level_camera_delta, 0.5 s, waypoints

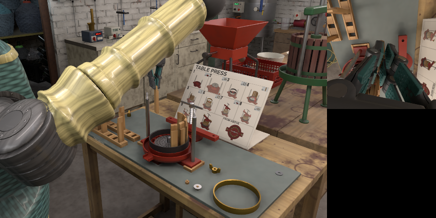R -40 411 1252, -1 100 0, 92 1 38, 6. Base. Camera 652, 0 39 92, 100 0 0

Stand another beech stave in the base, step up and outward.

R555479442501456500494 B500500500
